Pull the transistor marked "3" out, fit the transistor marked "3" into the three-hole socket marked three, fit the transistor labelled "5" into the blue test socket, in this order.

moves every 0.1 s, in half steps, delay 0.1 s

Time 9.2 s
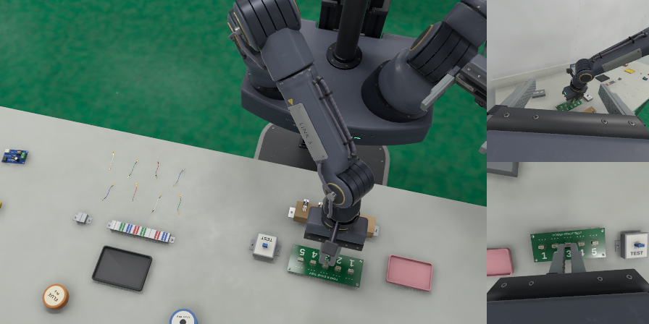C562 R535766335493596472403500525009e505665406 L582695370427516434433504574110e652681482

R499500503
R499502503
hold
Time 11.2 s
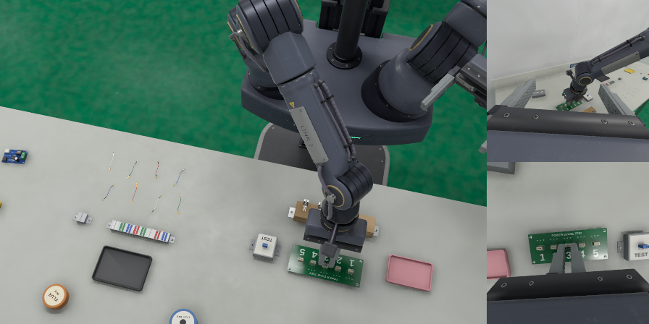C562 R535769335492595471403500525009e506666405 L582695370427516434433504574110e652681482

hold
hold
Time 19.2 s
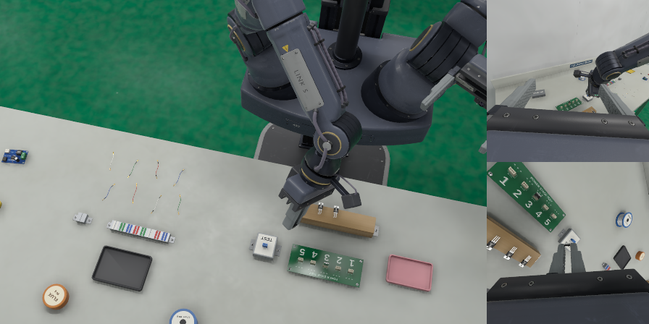C562 R515752349469589465425455452009e502653423 L582695370427516434433504574110e652681482

R461512493485566452500
R466514494484562457500
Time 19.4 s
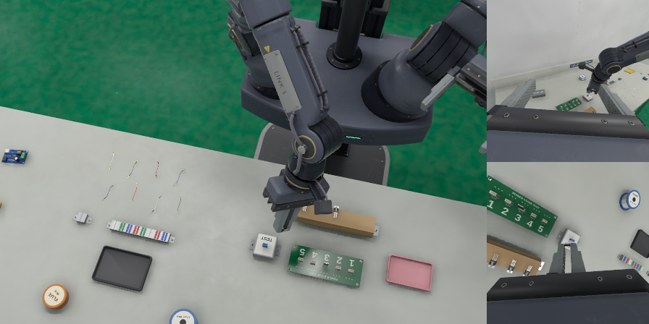C562 R511753348477592467408468476009e498653424 L582695370427516434433504574110e652681482

R475516495486556462500
R480518497488546468500
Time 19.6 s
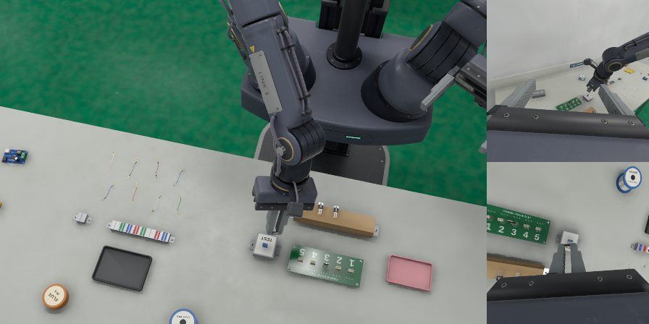C562 R508755347484593466402482499009e495653425 L582695370427516434433504574110e652681482

R485518499489534476500
R489520500492524484500
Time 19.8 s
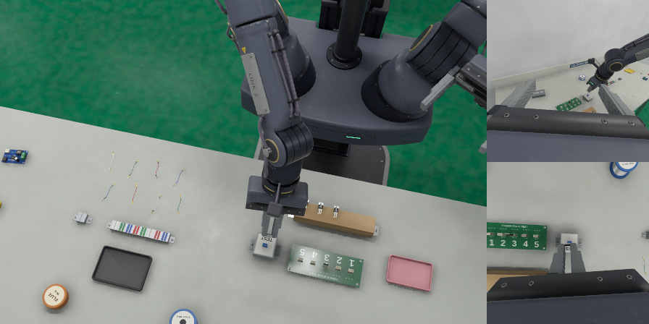C562 R506757346488593464401493515009e493653425 L582695370427516434433504574110e652681482

R494526500497514491500
R496530500499506496500
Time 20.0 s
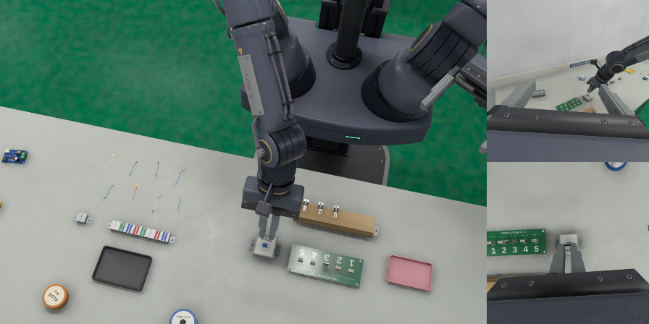C562 R505759346490592463403499523009e493653424 L582695370427516434433504574110e652681482

R496526501499502498500
R499516503
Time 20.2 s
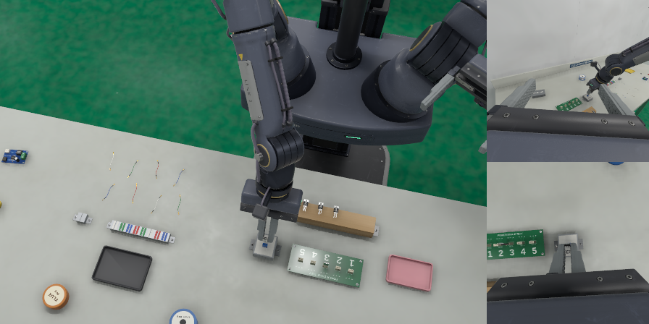C562 R505763346490592463403500524009e494654422 L582695370427516434433504574110e652681482

R499508503
R499504503
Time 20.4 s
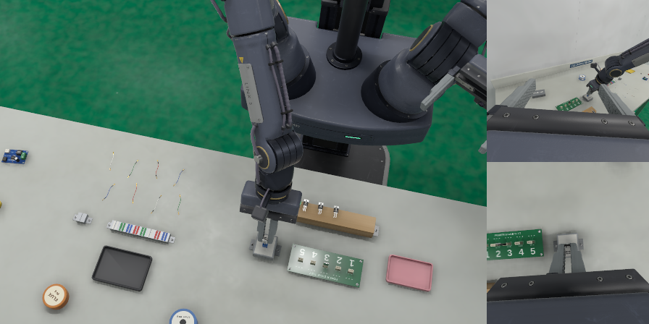C562 R504764346491592463403500524009e495654421 L582695370427516434433504574110e652681482

hold
hold
